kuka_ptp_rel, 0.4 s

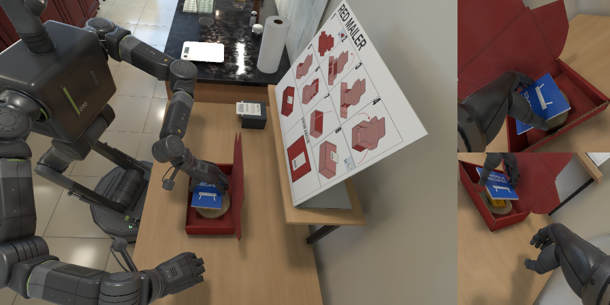R joints 50 54 -24 77 84 -79 -39, 543 -393 942, 4 4 -100, 71 71 5, 35, tips 15 22 125, 21 72 125, 4 71 125, -12 72 122, -28 74 109. L joints 83 -6 -90 75 39 -87 94, 534 -135 911, 9 -5 -99, -98 -18 -7, 96, tips 15 10 124, 21 -101 126, 4 -101 125, -12 -101 122, -28 -97 106. Torso joints 283. Base. Camera 636 -464 1647, -8 56 -82, 97 25 7

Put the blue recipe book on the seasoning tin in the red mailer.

R: PTP_REL {A1 0.03, A2 -0.02, A3 -0.01, A4 -0.05, A5 -0.01, A6 -0.01, A7 -0.02}
R: GRIP(34.5)
L: PTP_REL {A1 -2.69, A2 -0.38, A3 -1.41, A4 -2.63, A5 -2.17, A6 2.52, A7 0.42}
L: GRIP(81.4)
